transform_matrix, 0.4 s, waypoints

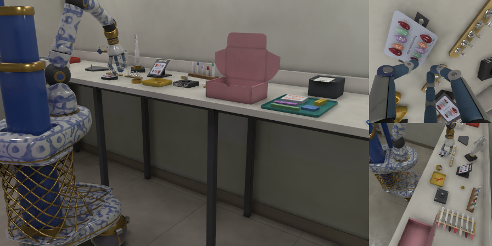R 514 -90 847, 19 -8 -98, 90 -39 20, 19, tips 0 -36 147, 7 4 147, -7 4 147. Base. Camera -1297 -922 1153, 92 24 -30, 24 -97 -1
matrix: 0.402 0.897 0.185 0.514 0.916 -0.393 -0.083 -0.090 -0.002 0.203 -0.979 0.847; gripper: 0.019; thumb: 0.000 -0.036 0.147; index: 0.007 0.004 0.147; middle: -0.007 0.004 0.147
base: 0.000 0.000 0.000

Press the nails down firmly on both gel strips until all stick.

matrix: 0.402 0.899 0.173 0.518 0.916 -0.395 -0.077 -0.081 -0.001 0.189 -0.982 0.843; gripper: 0.018; thumb: 0.000 -0.036 0.146
